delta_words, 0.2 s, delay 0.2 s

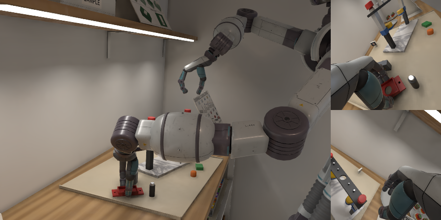R 136 186 1479, 0 100 0, -95 0 31, 44, tips 21 26 153, 34 90 155, 9 90 155. L -107 474 1011, -1 100 -1, 22 0 -98, 45, tips 22 -25 153, 34 -91 155, 9 -91 155. Base. Camera 1327, 1 19 98, 100 -5 0

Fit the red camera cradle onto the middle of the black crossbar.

R right 0 open 1t500500500i500500500m500500500 L up 26 close 16t500492499i499506499m500507498 B500500500
